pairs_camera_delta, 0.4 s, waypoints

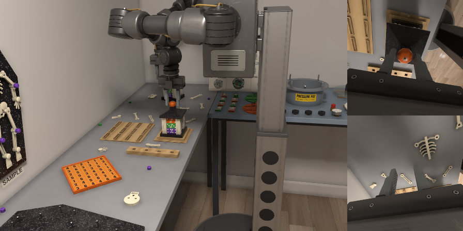R -61 -206 1799, 5 93 36, 96 5 -26, 36. L -4 -56 1487, 4 93 37, 95 7 -29, 39. Base. Camera 655, -5 -93 -37

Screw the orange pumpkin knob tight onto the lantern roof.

R: position x=+0 y=+0 z=+0 | L: position x=+1 y=+0 z=+0 rotation rx=-1.5 ry=-27.2 rz=-10.8 | base forward=+0 left=+0 turn_left=+0.0
